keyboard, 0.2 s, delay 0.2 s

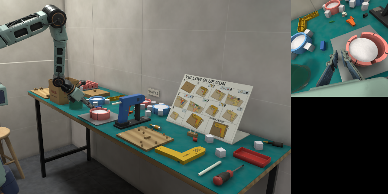R -314 480 1500, 57 71 41, 59 0 -81, 15. Base. Camera 520, 1 26 97, 100 -2 0

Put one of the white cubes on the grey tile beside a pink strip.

> a3 r10 w3
